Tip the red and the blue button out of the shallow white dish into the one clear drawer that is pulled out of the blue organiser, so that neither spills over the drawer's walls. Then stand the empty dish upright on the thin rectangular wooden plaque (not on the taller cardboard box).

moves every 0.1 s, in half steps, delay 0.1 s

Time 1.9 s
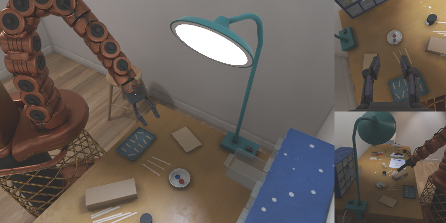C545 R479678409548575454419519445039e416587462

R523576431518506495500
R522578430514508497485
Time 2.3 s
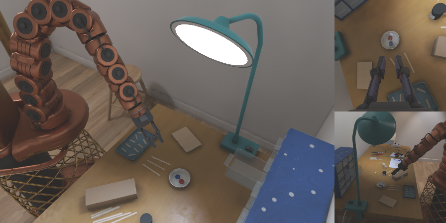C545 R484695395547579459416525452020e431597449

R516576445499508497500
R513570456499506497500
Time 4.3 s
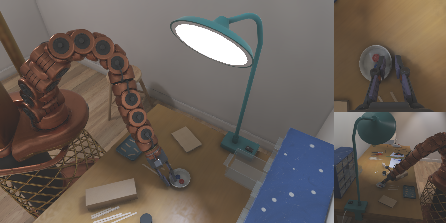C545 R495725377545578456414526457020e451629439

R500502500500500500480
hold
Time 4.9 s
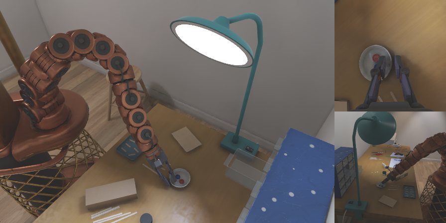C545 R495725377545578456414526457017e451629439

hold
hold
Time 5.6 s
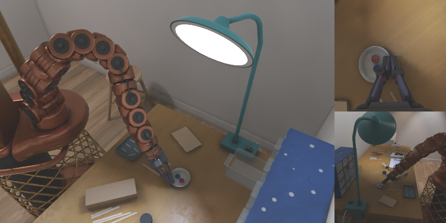C545 R495725377545578456413526457004e451629439

R512470494
R520452492
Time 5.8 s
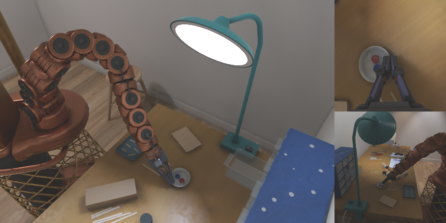C545 R496723376545578456413526457004e451626437

R527440489500498500500
R530424484
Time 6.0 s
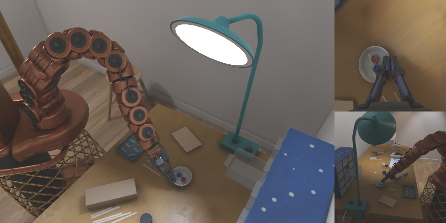C545 R498720376545578457414526457004e451623435

R535412481500496500500
R539406483500494500500
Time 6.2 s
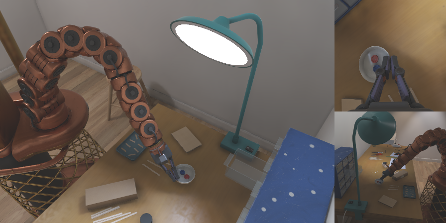C545 R501710373545578457414526456004e448610427

R539406483500492500500
R535408481500492500500
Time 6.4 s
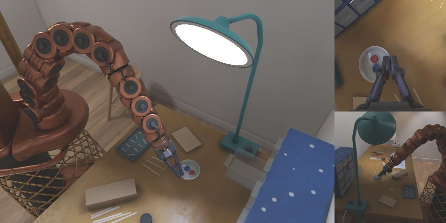C545 R506700372546578459415526454004e445602419

R535406478498492499500e467446446
R535404478498492499500e469456450
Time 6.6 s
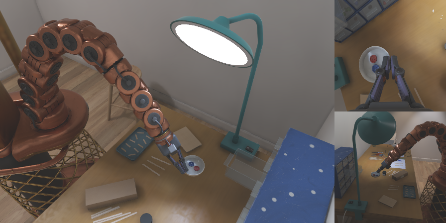C545 R509690369547579460416526452004e441596412

R535404478498490499500e468464454
R538408470496486502500e476476457
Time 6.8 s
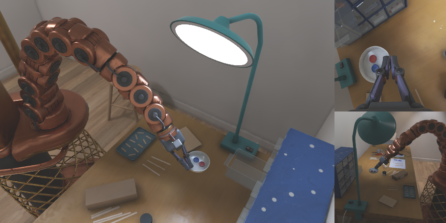C545 R513680367549578462418526449004e437592406

R540416467492484504500
R545434463483484510500
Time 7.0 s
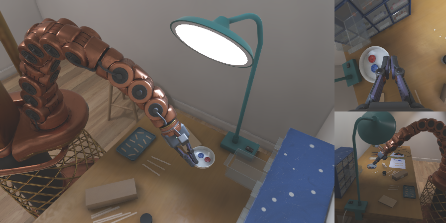C545 R515673364549579463420525445004e436591404

R550452459475486515500
R561468457471488517500
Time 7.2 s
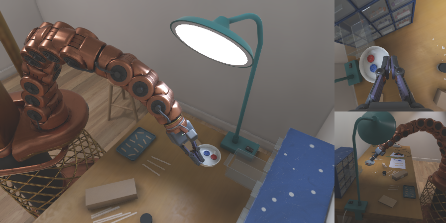C545 R521664359548579462423517438004e440592402

R567478456470492516500
R567484463471494514500
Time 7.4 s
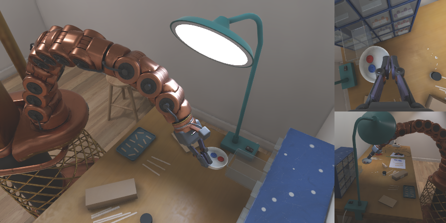C545 R527662354544579458425506434004e448596404

R555490472476496510500
R536494486485498504500
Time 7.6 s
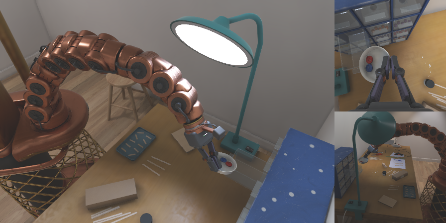C545 R533660350541577452427496432004e455600406

hold
R505496503
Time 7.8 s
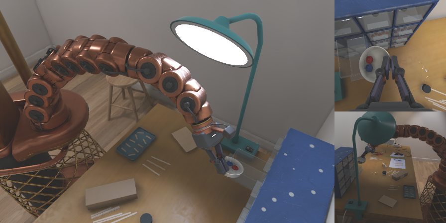C545 R535661349540576449427493432004e457601407

hold
hold
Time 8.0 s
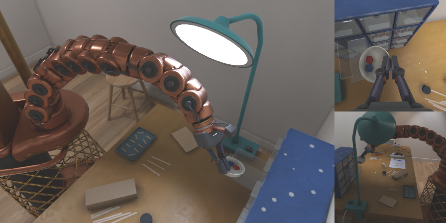C545 R536660349540576448427492432004e457601407

hold
R507496500493492503500
R516492499487484505500
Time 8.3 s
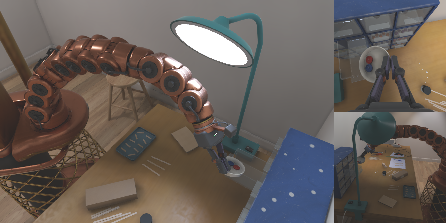C545 R536660349540575448427492432004e458601407

R522488500482480509500
R525486503479478510500
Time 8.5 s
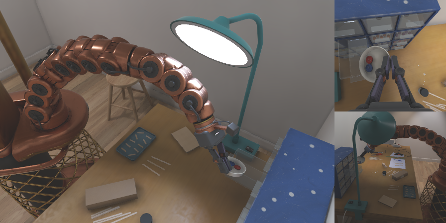C545 R538659349542574447432486428004e459602408

R525486505476476510500
R523488506474476509500
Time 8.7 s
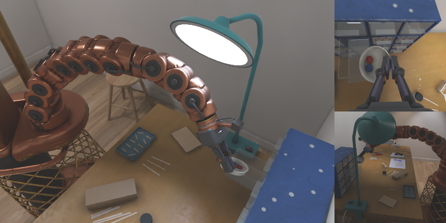C545 R541657349543571444439477424004e460602409

R523488509473476508500
R523488513470478508500
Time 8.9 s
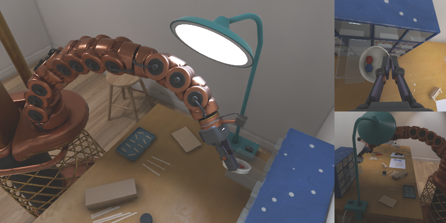C545 R542657349545568442445470422004e460602410

R519490511470480508500
R520490514471482507500
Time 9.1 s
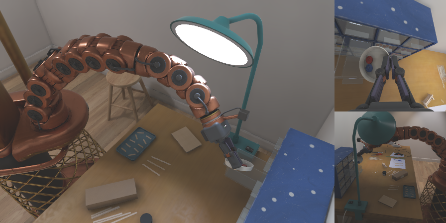C545 R545655351548561438454457422004e461602413

R519490515471484504500
R518492517468484505500
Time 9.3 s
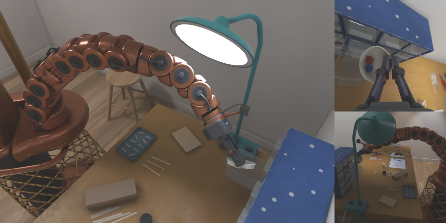C545 R547654352550557435459450424004e461603414

R515496520468486505500
R514494519468488505500
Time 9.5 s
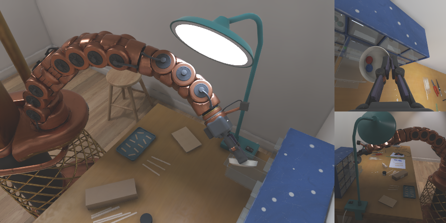C545 R549654354554548431465438430004e462604419

R512496521468490505500
R511500520466490503500
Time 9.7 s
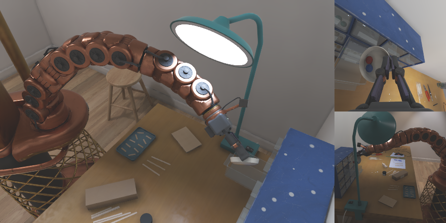C545 R551653357556541428469429436004e463607423

R510502521466492501500
R508502520466492501500
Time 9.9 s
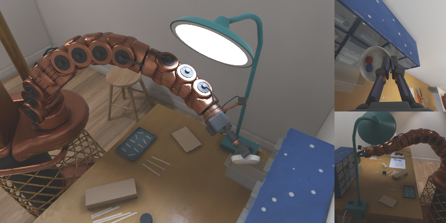C545 R552653358557535426471423442004e463608425

R508502520466494501500
R506506519464496499500
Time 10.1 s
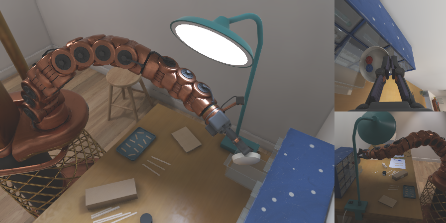C545 R552653361560525424473417451004e464613428

R509508523464496499500
R507508525463498501500
